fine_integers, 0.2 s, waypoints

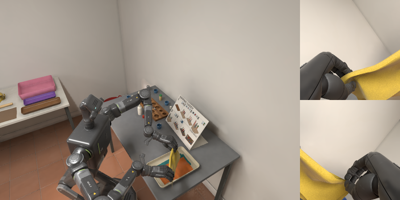R 560 -99 201, 60 13 -79, 78 13 61, 0, tips 16 45 121, 21 59 124, 4 59 124, -13 56 121, -28 57 109. L 560 104 201, 59 -13 -80, -78 14 -61, 0, tips 15 -43 123, 21 -56 126, 3 -54 124, -13 -49 122, -28 -51 109. Base. Camera 621 -802 1281, -20 79 -58, 97 22 -2
56013,-9896,20150,17055,20296,7104,0,1564,4524,12110,2057,5880,12436,414,5867,12431,-1264,5591,12140,-2776,5723,10884,55958,10384,20111,-16958,20427,-7098,0,1524,-4317,12253,2114,-5568,12563,344,-5387,12434,-1263,-4935,12189,-2805,-5105,10926,0,0,0

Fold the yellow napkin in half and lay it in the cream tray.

55938,-9699,20210,17117,20336,7050,0,1650,5215,11828,2097,5391,12278,468,5669,12358,-1268,5766,12145,-2770,5720,10885,55885,10584,20135,-16989,20473,-7029,0,1701,-5480,11771,2026,-4547,12165,382,-5040,12274,-1264,-5023,12191,-2798,-5102,10927,633,-626,-199
